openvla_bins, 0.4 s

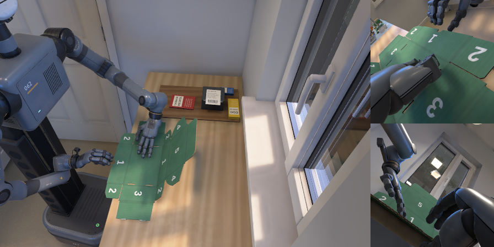R -357 173 1287, 90 33 27, 42 -58 -69, 32, tips 17 23 124, 26 71 125, 6 71 125, -15 71 121. L -173 86 1382, 2 63 78, 32 -74 59, 42, tips 62 -91 68, 33 -142 97, 6 -156 98, -22 -145 96. Base. Camera 1896, 0 -67 -74

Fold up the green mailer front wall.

149 131 127 128 128 128 49 128 132 128 127 122 128 128 122 128 129 122 128 128 128 128 128 128 128 105 125 128 128 128 125 124 128 128 128 128 129 129 128 128 128
